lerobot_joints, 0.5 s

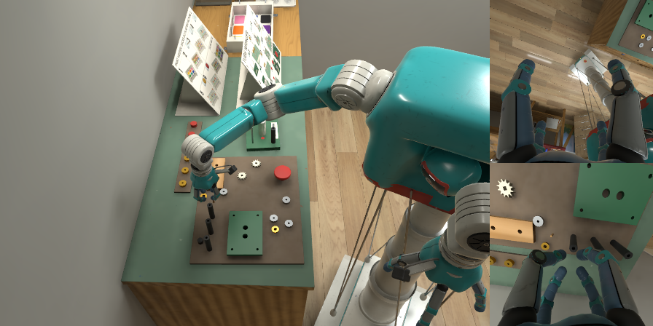R joints -17 50 23 97 53 -96 -5, 235 -624 143, -2 -1 -100, 99 -17 -1, 26, tips 0 -19 123, 19 0 123, 0 20 123, -19 0 123. L joints 106 25 -65 79 -74 102 -11, 419 -7 506, 0 0 -100, 0 -100 0, 126, tips 0 73 123, 73 0 123, 0 -73 123, -73 0 123. Torso joints 664. Base. Camera 782 -120 1165, -53 -35 -77, -48 87 -6
{"right_j1.pos": -17.4, "right_j2.pos": 50.2, "right_j3.pos": 23.2, "right_j4.pos": 96.6, "right_j5.pos": 52.6, "right_j6.pos": -96.4, "right_j7.pos": -4.6, "right_grip.pos": 20, "right_thumb_x.pos": 0.0, "right_thumb_y.pos": -19.5, "right_thumb_z.pos": 123.2, "right_index_x.pos": 19.4, "right_index_y.pos": 0.0, "right_index_z.pos": 123.0, "right_middle_x.pos": 0.0, "right_middle_y.pos": 19.7, "right_middle_z.pos": 122.8, "right_ring_x.pos": -19.3, "right_ring_y.pos": 0.0, "right_ring_z.pos": 122.8, "left_j1.pos": 105.7, "left_j2.pos": 25.3, "left_j3.pos": -65.1, "left_j4.pos": 79.3, "left_j5.pos": -74.4, "left_j6.pos": 101.9, "left_j7.pos": -10.9, "left_grip.pos": 100, "left_thumb_x.pos": 0.0, "left_thumb_y.pos": 72.7, "left_thumb_z.pos": 123.1, "left_index_x.pos": 72.8, "left_index_y.pos": 0.0, "left_index_z.pos": 123.1, "left_middle_x.pos": 0.0, "left_middle_y.pos": -72.8, "left_middle_z.pos": 123.1, "left_ring_x.pos": -72.8, "left_ring_y.pos": 0.0, "left_ring_z.pos": 123.1, "t1.pos": 663.8, "forward.pos": 0.0, "left.pos": 0.0, "turn_left.pos": 0.0}

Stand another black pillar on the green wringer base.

{"right_j1.pos": -16.5, "right_j2.pos": 49.3, "right_j3.pos": 21.8, "right_j4.pos": 94.8, "right_j5.pos": 51.3, "right_j6.pos": -94.6, "right_j7.pos": -4.9, "right_grip.pos": 20, "right_thumb_x.pos": 0.0, "right_thumb_y.pos": -19.4, "right_thumb_z.pos": 123.3, "right_index_x.pos": 20.2, "right_index_y.pos": 0.0, "right_index_z.pos": 123.1, "right_middle_x.pos": 0.0, "right_middle_y.pos": 19.5, "right_middle_z.pos": 122.8, "right_ring_x.pos": -19.9, "right_ring_y.pos": 0.0, "right_ring_z.pos": 122.8, "left_j1.pos": 105.7, "left_j2.pos": 25.2, "left_j3.pos": -65.1, "left_j4.pos": 79.3, "left_j5.pos": -74.4, "left_j6.pos": 102.0, "left_j7.pos": -10.9, "left_grip.pos": 100, "left_thumb_x.pos": 0.0, "left_thumb_y.pos": 72.7, "left_thumb_z.pos": 123.1, "left_index_x.pos": 72.8, "left_index_y.pos": 0.0, "left_index_z.pos": 123.1, "left_middle_x.pos": 0.0, "left_middle_y.pos": -72.8, "left_middle_z.pos": 123.1, "left_ring_x.pos": -72.8, "left_ring_y.pos": 0.0, "left_ring_z.pos": 123.1, "t1.pos": 663.8, "forward.pos": -0.1, "left.pos": 0.0, "turn_left.pos": 0.0}
